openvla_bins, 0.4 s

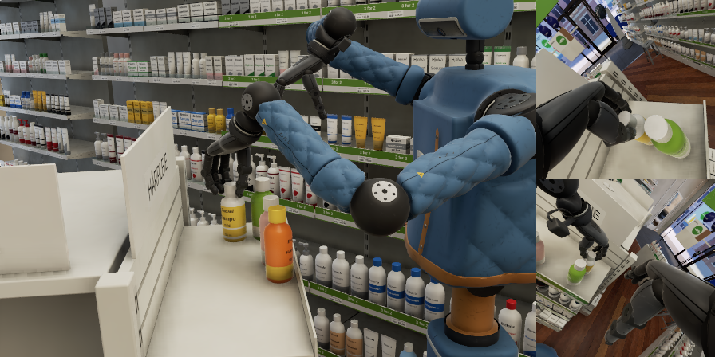R 63 -143 1267, 5 97 26, -100 5 -1, 96, tips 17 -13 122, 29 106 123, 6 107 125, -18 107 121. L -75 19 1167, 1 96 29, 72 19 -66, 24, tips 17 -26 124, 25 -66 125, 6 -68 125, -14 -65 121. Camera 426, -5 -97 -26

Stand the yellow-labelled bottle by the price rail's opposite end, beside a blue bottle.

128 128 128 128 128 128 255 128 128 128 128 128 128 128 128 128 128 128 128 128 128 128 128 128 128 62 128 130 128 128 125 128 128 130 128 129 134 128
